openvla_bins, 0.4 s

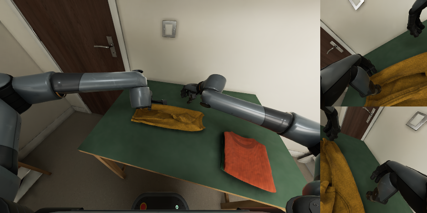R 159 -47 647, -6 60 80, -38 -75 53, 36, tips 17 21 123, 26 73 125, 6 73 125, -15 73 121. L -61 -11 608, 1 55 83, 8 83 -55, 36, tips 17 -20 124, 26 -73 125, 6 -73 125, -15 -73 121. Base. Head 0 46. Camera 525, 0 -70 -72

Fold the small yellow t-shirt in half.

140 131 125 122 101 102 96 128 128 128 128 128 128 128 128 128 128 128 128 160 136 116 122 111 106 98 128 128 128 128 128 128 128 128 128 128 128 128 128 128 128 128 128
